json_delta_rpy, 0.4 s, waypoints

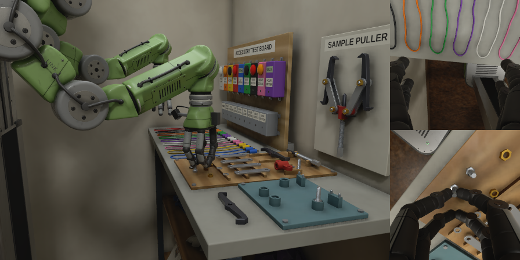R 400 -111 32, 0 0 -100, 76 65 0, 3, tips 18 -10 146, 18 9 146, -18 6 146, -18 -6 146. L 393 355 119, 0 0 -100, 0 -100 0, 126, tips 18 74 147, 18 -74 147, -18 -74 147, -18 74 147. Base. Camera 153 -828 259, 30 94 -18, 95 -31 -1

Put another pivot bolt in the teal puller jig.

{"right": {"position": {"x": 26.6, "y": -66.7, "z": 20.2}, "rotation": {"roll": 0.0, "pitch": 0.1, "yaw": 12.5}, "grip": 0.00, "thumb": {"thumb_x": 0.0, "thumb_y": 6.7, "thumb_z": -2.9}, "index": {"index_x": 0.0, "index_y": -9.9, "index_z": -4.5}, "middle": {"middle_x": 0.0, "middle_y": -7.3, "middle_z": -3.7}, "ring": {"ring_x": 0.0, "ring_y": 7.2, "ring_z": -3.7}}, "left": {"position": {"x": 0.2, "y": 0.0, "z": -0.1}, "rotation": {"roll": 0.0, "pitch": -0.1, "yaw": 0.0}}, "base": {"forward": 0.0, "left": 0.1, "turn_left": 0.0}}
